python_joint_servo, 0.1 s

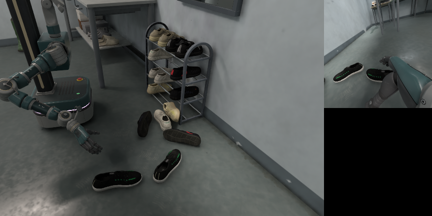R joints 105 136 -132 107 -7 -19 146, 263 -626 221, 77 2 -64, 7 -100 5, 96, tips 15 -23 117, 21 115 119, 4 117 119, -12 117 116, -27 110 98. Torso joints 50. Base. Camera 362 -1561 1057, 21 80 -57, 97 -25 2
arm.servo_j([1.828, 2.377, -2.299, 1.871, -0.118, -0.339, 2.553])
arm.gripper.move(0.096)
arm.move_thumb(0.015, -0.023, 0.117)
arm.move_index(0.021, 0.115, 0.119)
arm.move_middle(0.004, 0.117, 0.119)
arm.move_ring(-0.012, 0.117, 0.116)
arm.move_little(-0.027, 0.110, 0.098)
torso.move(0.050)
base.move(0.000, 0.000, 0.000)

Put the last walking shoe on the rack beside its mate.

arm.servo_j([1.747, 2.291, -2.270, 2.022, -0.134, -0.477, 2.463])
arm.move_thumb(0.016, -0.022, 0.117)
arm.move_index(0.021, 0.116, 0.119)
arm.move_middle(0.004, 0.116, 0.120)
arm.move_ring(-0.013, 0.117, 0.115)
arm.move_little(-0.028, 0.114, 0.096)
